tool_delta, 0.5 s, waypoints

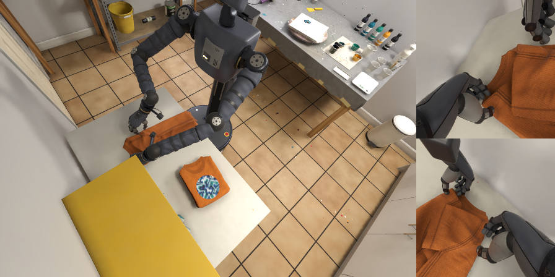R -254 979 524, -1 100 -1, -75 -2 -66, 28, tips 15 25 124, 21 68 125, 4 68 126, -13 66 121, -28 68 109. L -238 1023 343, 2 100 0, 100 -2 7, 24, tips 15 -27 125, 22 -67 125, 4 -66 125, -12 -67 122, -27 -69 109. Base. Camera 1040, 12 89 45, 99 -13 0

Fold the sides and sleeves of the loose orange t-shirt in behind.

R489554491500500466496t500502500i500499501m500498500r500501501 L500500502500500500501t499500501i499500500m500500500r500500500l500500500 B500500500
